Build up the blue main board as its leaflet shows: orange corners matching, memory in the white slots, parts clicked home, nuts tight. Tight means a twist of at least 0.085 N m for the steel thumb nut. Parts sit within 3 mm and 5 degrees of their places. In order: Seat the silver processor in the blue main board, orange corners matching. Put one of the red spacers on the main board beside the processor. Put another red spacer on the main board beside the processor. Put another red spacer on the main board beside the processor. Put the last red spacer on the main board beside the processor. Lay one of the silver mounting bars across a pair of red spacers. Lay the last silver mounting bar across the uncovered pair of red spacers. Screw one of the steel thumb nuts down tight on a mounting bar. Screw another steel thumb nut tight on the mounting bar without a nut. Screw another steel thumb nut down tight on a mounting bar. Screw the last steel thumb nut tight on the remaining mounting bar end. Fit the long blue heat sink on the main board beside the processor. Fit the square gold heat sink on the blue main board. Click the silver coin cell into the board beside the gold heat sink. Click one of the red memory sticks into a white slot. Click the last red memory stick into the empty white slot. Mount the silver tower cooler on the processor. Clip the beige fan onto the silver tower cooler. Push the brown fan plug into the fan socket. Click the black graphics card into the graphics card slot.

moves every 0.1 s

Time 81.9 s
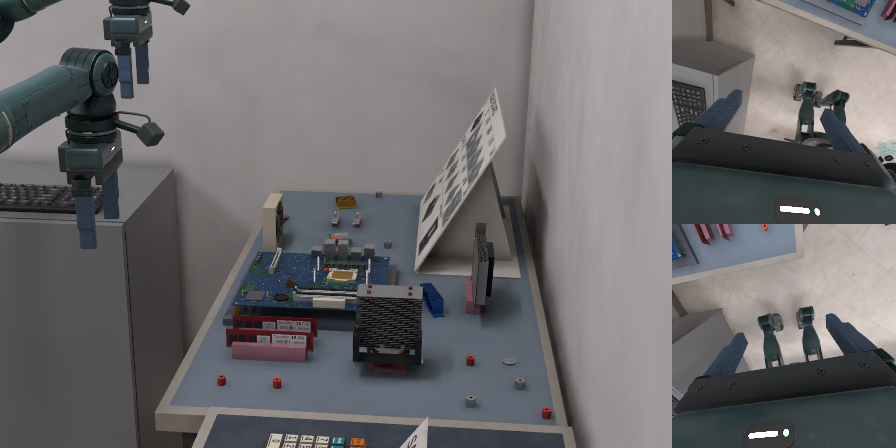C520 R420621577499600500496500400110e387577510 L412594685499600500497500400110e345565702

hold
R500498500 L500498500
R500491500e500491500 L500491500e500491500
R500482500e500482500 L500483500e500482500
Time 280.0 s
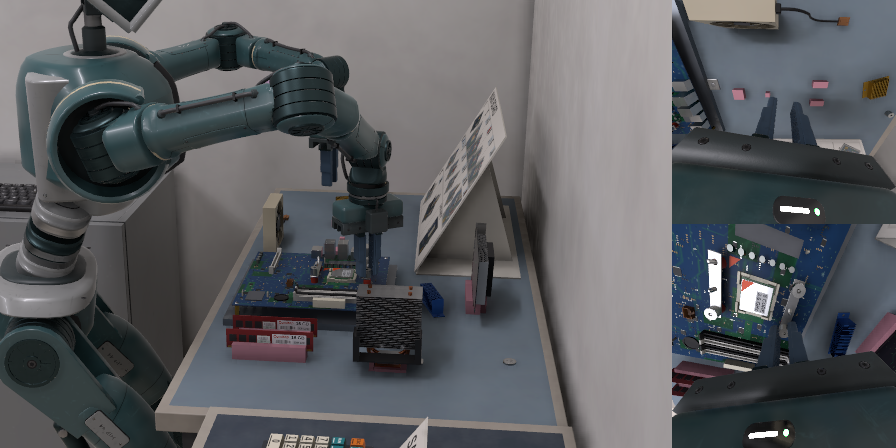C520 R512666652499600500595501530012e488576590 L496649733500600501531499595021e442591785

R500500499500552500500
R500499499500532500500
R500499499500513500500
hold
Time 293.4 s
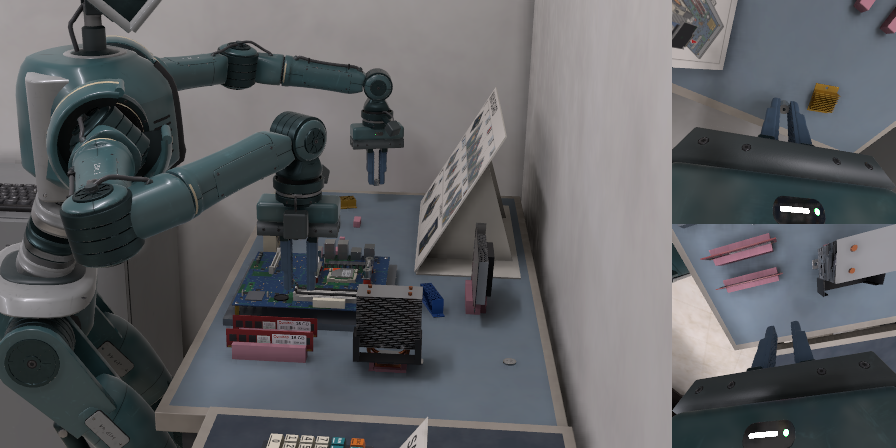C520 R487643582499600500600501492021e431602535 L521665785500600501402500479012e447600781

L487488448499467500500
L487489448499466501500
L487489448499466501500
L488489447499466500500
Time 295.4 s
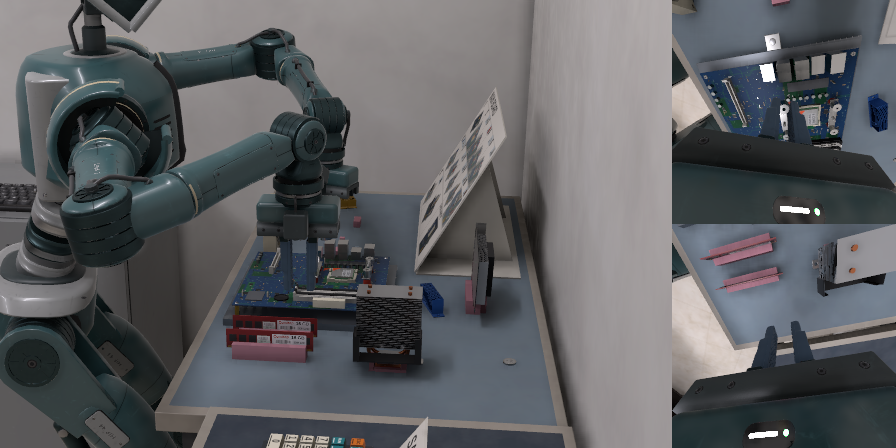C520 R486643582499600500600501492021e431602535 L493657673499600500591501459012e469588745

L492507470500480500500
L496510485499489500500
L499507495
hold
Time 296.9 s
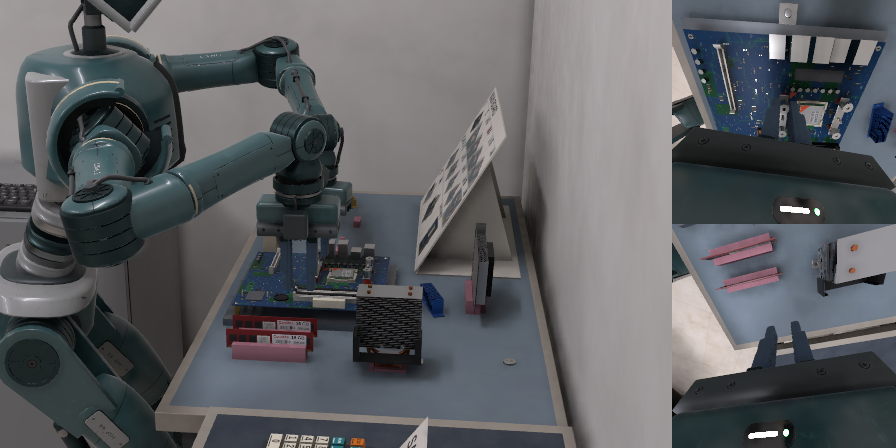C520 R486643582499600500600501492021e431602535 L492663669500600501596500473012e471591739

hold
hold
hold
L500503500500500500504
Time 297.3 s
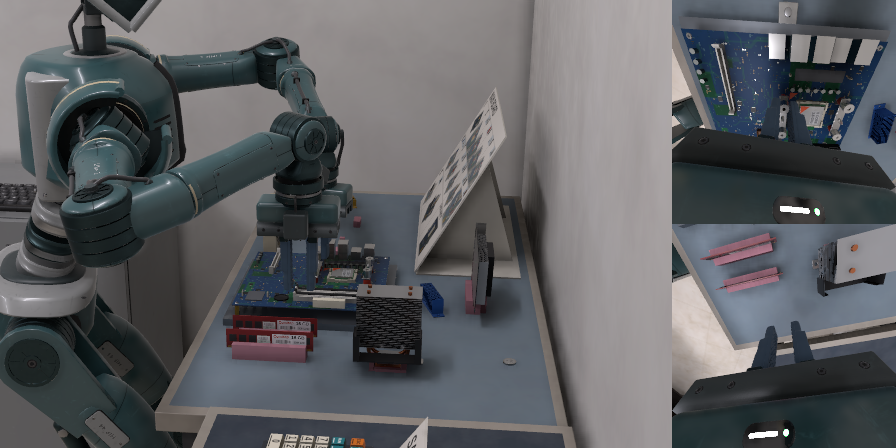C520 R486643582499600500600501492021e431602535 L492663669500600501596500473012e471591738

L500505500500504500500
L500504500500522500500
L500501500500542500500
L500501500500552500500e500500500
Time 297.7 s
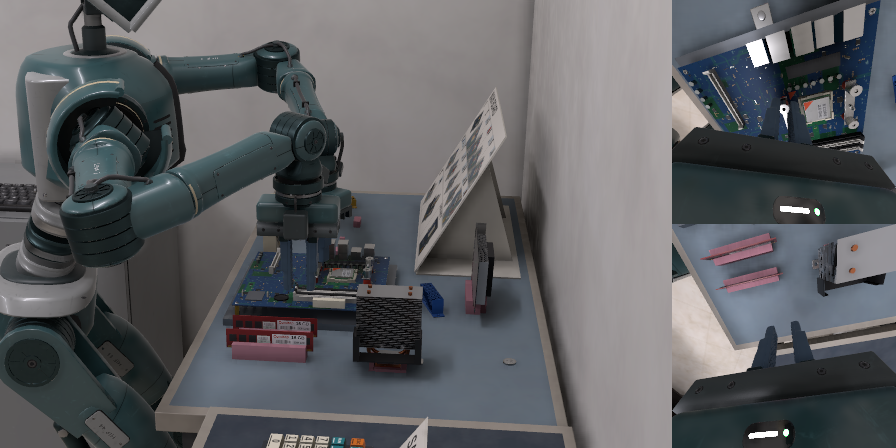C520 R486643582499600500600501492021e431602535 L492665669500600502577501437012e471593738

L500501500500553500500
L500501500500555500500
L500501500500554500500
L500500500500555500500e500503501
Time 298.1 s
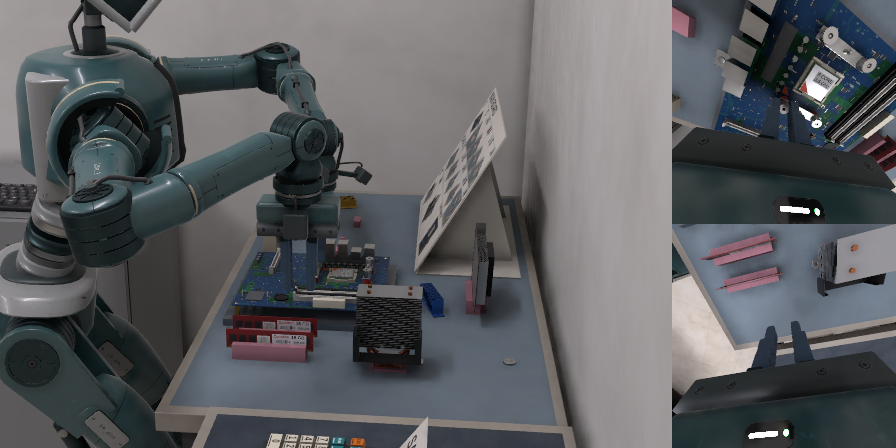C520 R486643582499600500600501492021e431602535 L492665669500600501508501400012e471594739

L500500500500554500500
L500500500500554500500e500500500
L500500500500554500500
L500500500500554500500
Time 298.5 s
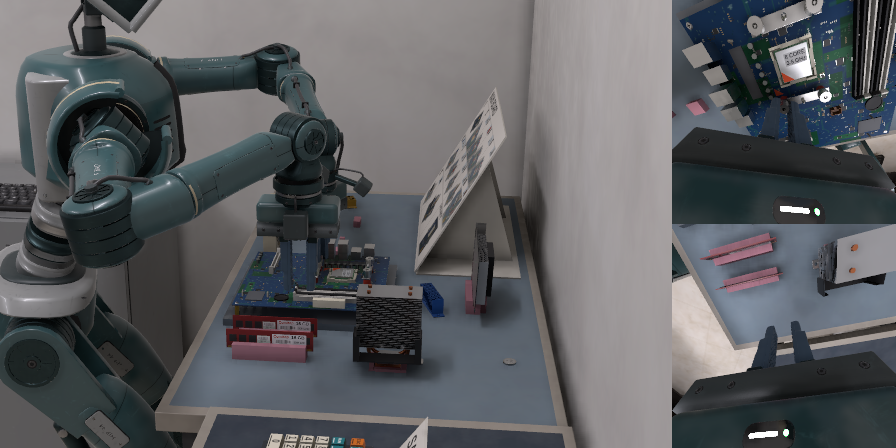C520 R486643582499600500600501492021e431602535 L492665669500600501434501425012e471594739

R500500500 L500500500500554500500
L500500500501555500500e500501500
L500500500501554500500
L500500500500555500500e500500500
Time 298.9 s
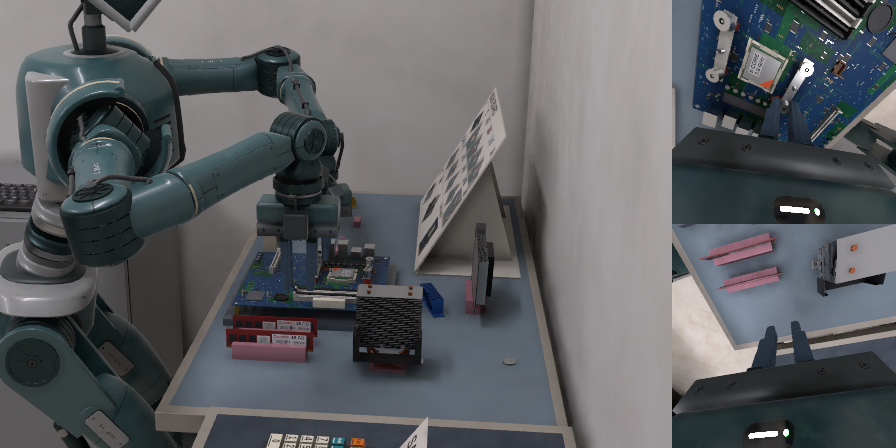C520 R487643582499600500600501492021e431602535 L492665669500600501400500495012e471596739

L500500500500554500500
L500500500500554500500
L500500500500555500500e500501500
L500500500500554500500
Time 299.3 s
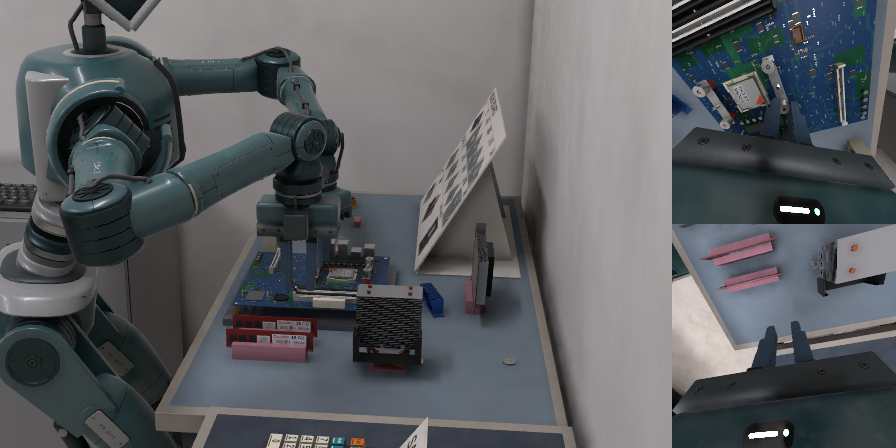C520 R486643582499600500600501492021e430602535 L492665669500600501427499568012e471596739

L500500500500554500500
L500500500500554500500e500498499
L500500500500555500500
L500500500500554500500
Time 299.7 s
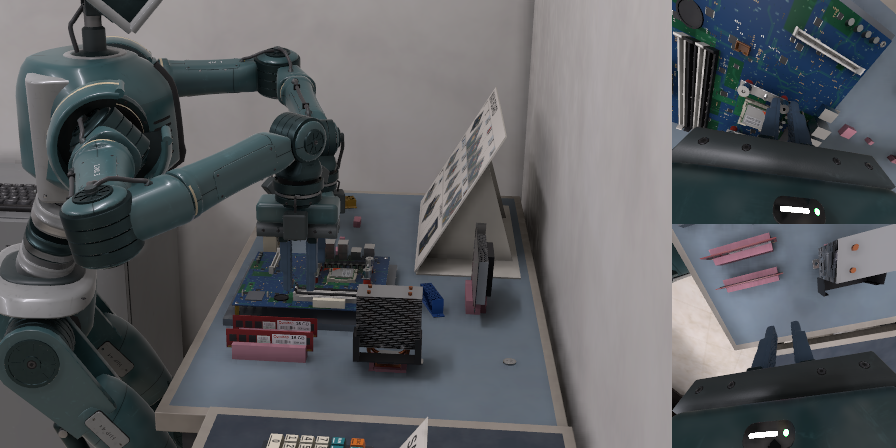C520 R486643582499600500600501492021e431603535 L492665669500600501499499600012e471596739

L500500500500555500500
L500500500500554500500e500500500
L500500500500554500500
L500500500500554500500
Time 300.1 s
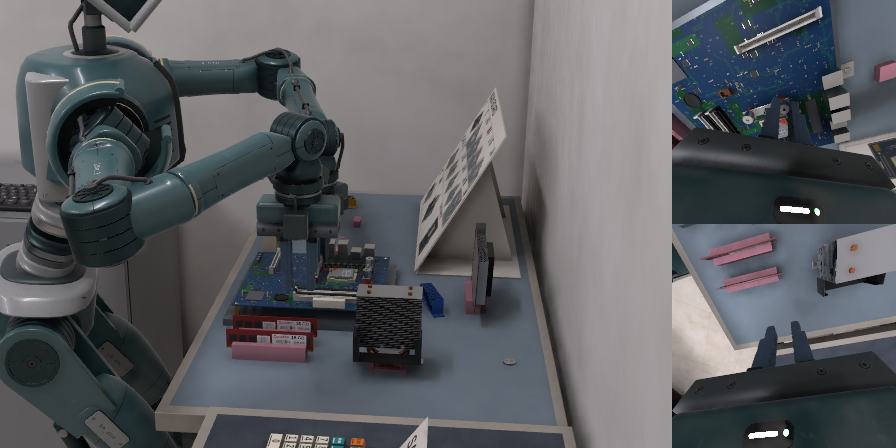C520 R487643582499600500600501492021e431602535 L492665669500600501571499571012e471597739

L500500500500551500500e500501500
L500500500500532500500
L500500500500512500500
hold
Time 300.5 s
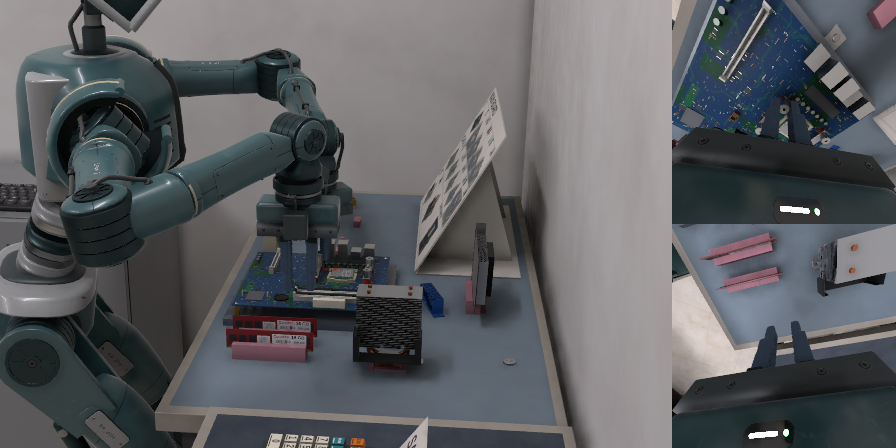C520 R486643582499600500600501492021e431602535 L492665669500600501592500539012e471597739

hold
L500500500500500500510
hold
hold
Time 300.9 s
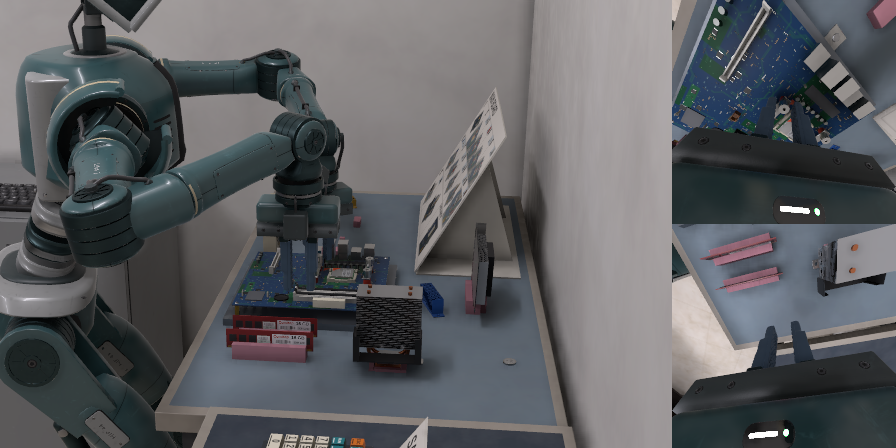C520 R486643582499600500600501492021e431602535 L492665669500600501592500539022e471597739

hold
L501500500500496500500
L501500500500477500500
L500500500500456500500e500497499
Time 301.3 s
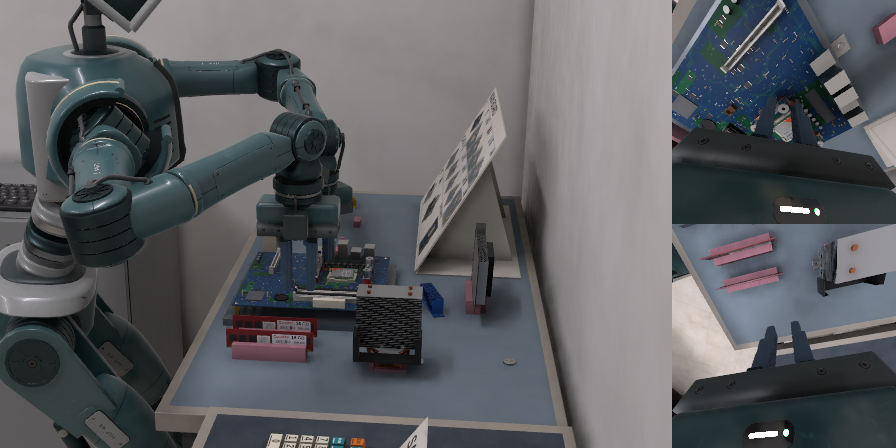C520 R486643582499600500600501492021e431602535 L492665669500600501581499559022e471597739

L499500500500446500500
L500500500500444500500
L500500500500444500500
L500500500500443500500e500498500
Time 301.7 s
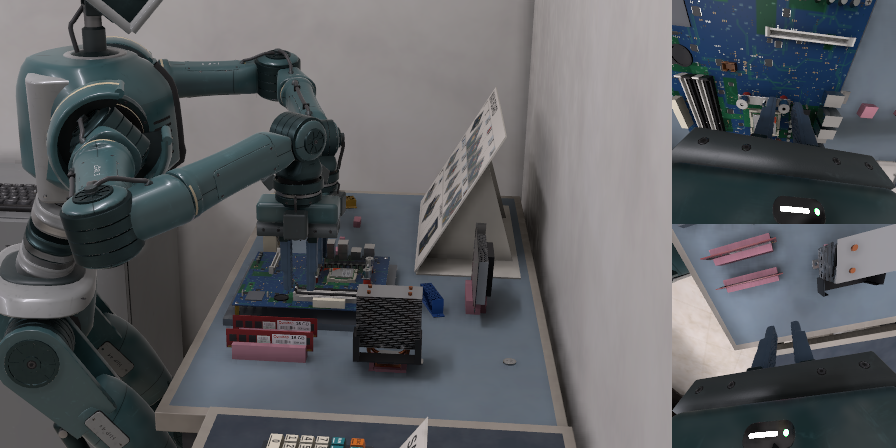C520 R487643582499600500600501492021e431603535 L492665669500600501512499599022e471597739

L500500500500443500500
L500500500500444500500
L500501500500444500500e500497499
L500500500500444500500
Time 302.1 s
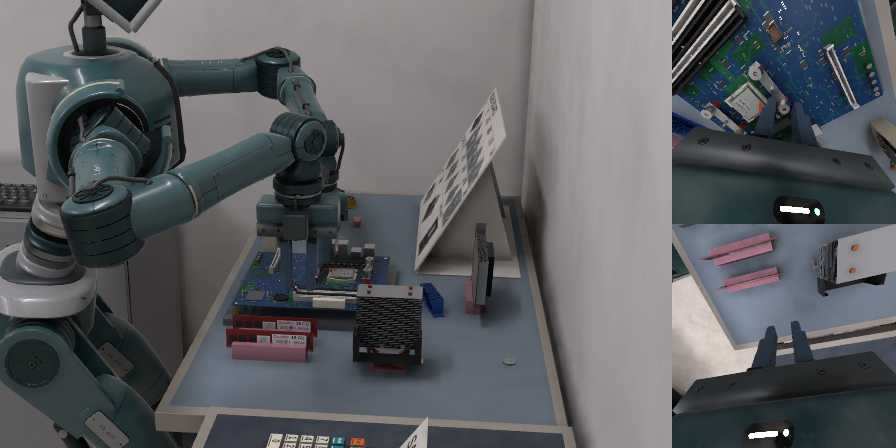C520 R486643582499600500600501492021e431602535 L492665669500600501435499576022e471596739

L500499500500444500500
L500500500500443500500
L500500500500443500500e500496499
L500500500500443500500
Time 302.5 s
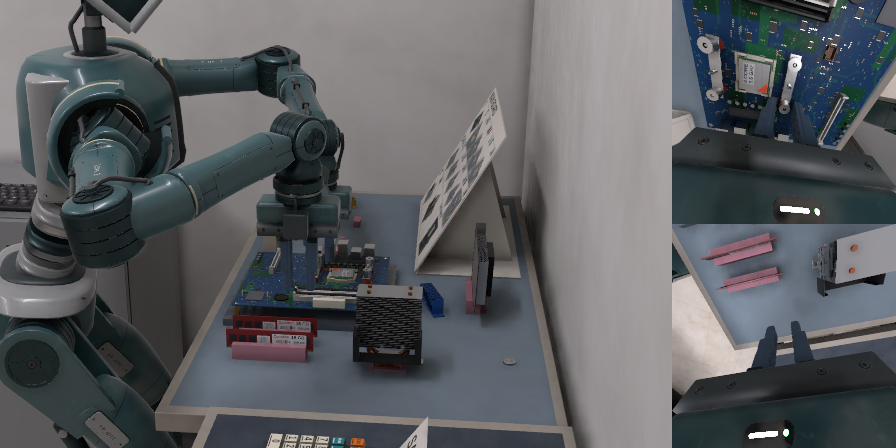C520 R487643582499600500600501492021e431603535 L492665669500600501400500502022e471596739

L500500500500444500500
L500500500500444500500
L500500500500443500500e500497499
L500500500500443500500
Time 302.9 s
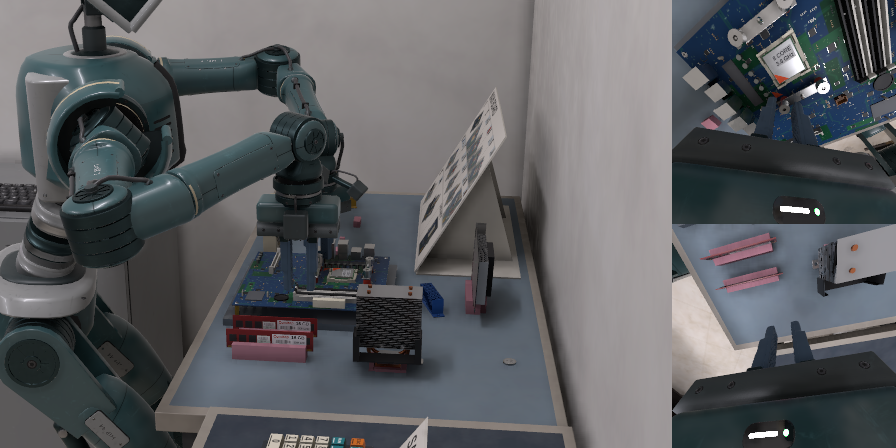C520 R487643582499600500600501492021e431602535 L492665669500600501431501428022e471595739

L500500500500444500500
L500500500500443500500e500497499
L500500500500444500500
L500500500499444500500
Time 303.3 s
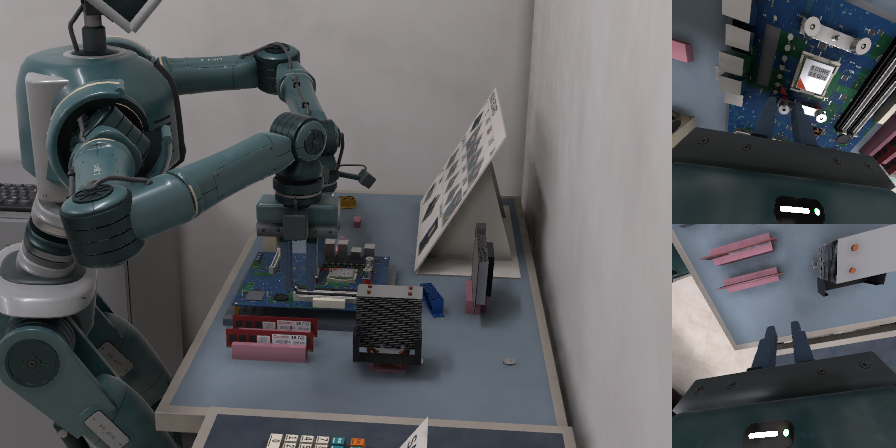C520 R486643582499600500600501492021e431602535 L492665669500600502507502400022e471594738

L500500500499443500500e500498500
L500500500500444500500
L500500499500444500500e500496498
L500501500500444500500
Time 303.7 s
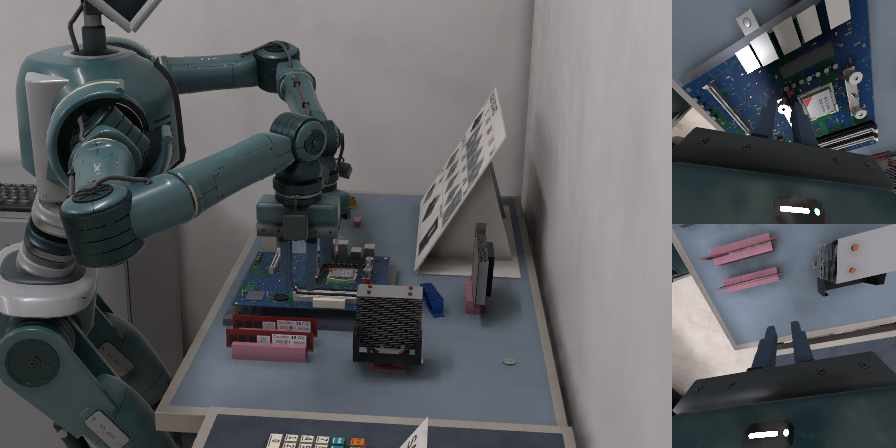C520 R486643582499600500600501492021e431602535 L492665669500600501578501437022e471593738

L500500500500444500500
L500499500500447500500e500497499
L500499500500467500500
L500500500500487500500
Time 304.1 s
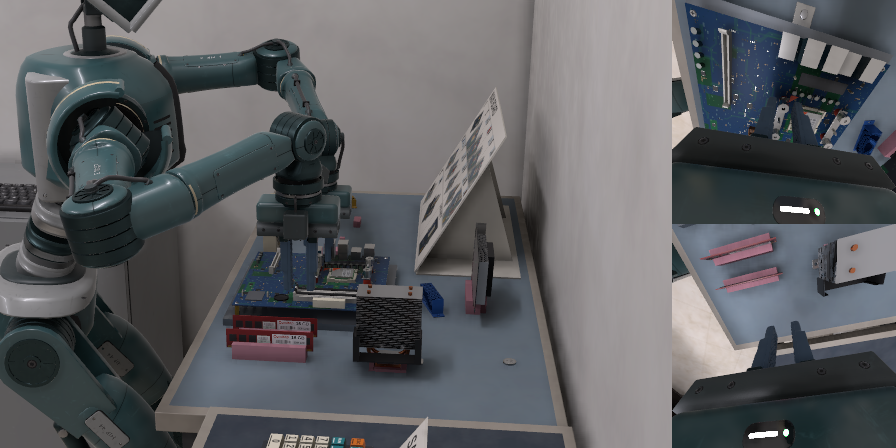C520 R486643582499600500600501492021e431602535 L492665669500600501600500493022e471592738

hold
hold
L500500500500500500486
hold
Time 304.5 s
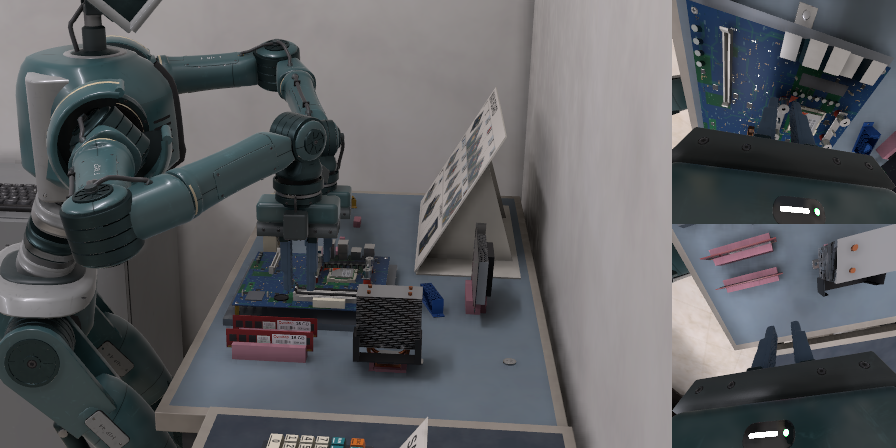C520 R486643582499600500600501492021e431602535 L492665669500600501600501494014e471592738

hold
hold
L500500500500504500500
L500500500500523500495
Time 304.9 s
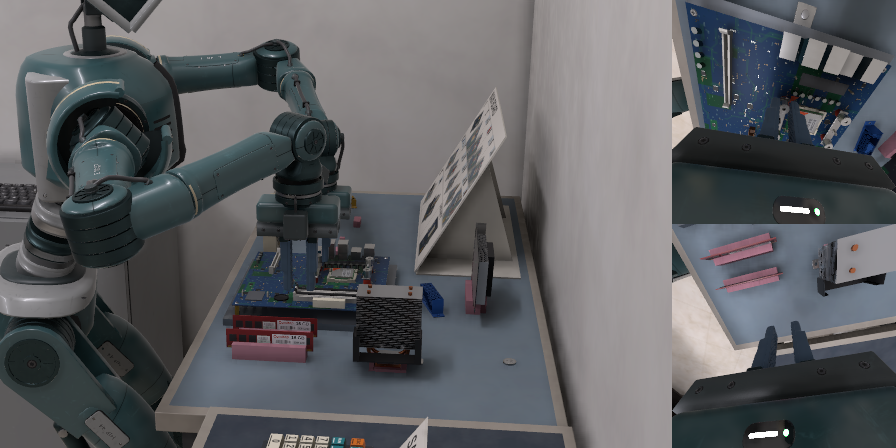C520 R486643582499600500600501492021e431602535 L492665669500600501599501488013e471592738

L500500500500544500500e500500500
L501500500500554500500
L501500500500556500500
L501500500500556500500
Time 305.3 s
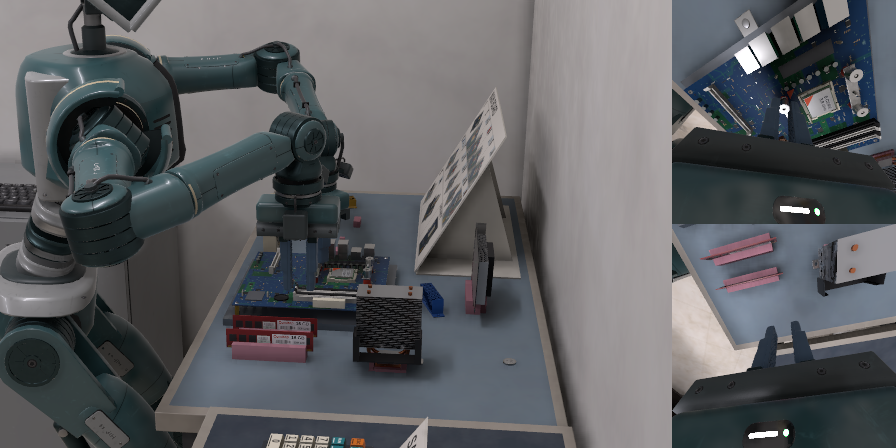C520 R486643582499600500600501492021e431602535 L491665669500600502562501421013e471593738

L501500500500556500500e500501500
L501500500500557500500
L501500500500557500500
L501500500500557500500e500500500
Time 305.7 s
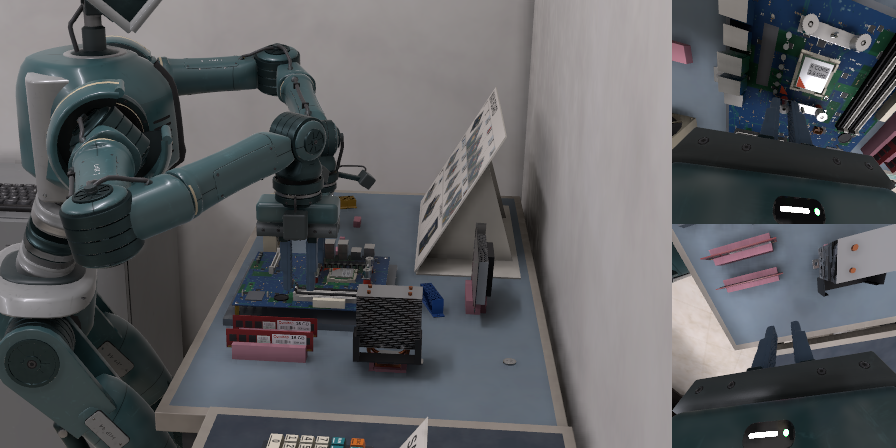C520 R486643582499600500600501492021e431602535 L491665669500600501483501401013e471594739

L501500500500557500500
L501500500500556500500
L501500500500557500500
L501500500500557500500e500501500
